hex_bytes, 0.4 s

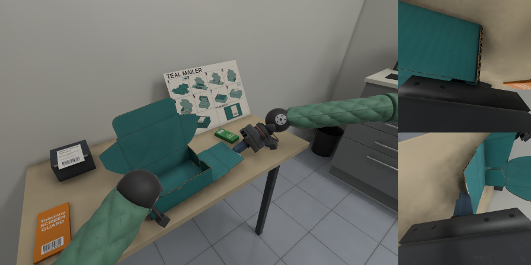R 111 468 579, -80 56 -22, -48 -82 -32, 0. L -186 475 395, -27 77 58, -83 12 -55, 9. Base. Camera 504, -1 54 84, 100 2 0

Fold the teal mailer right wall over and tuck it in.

829A5C8988537FC7EAABB80C7E480374481189DFFF800800800
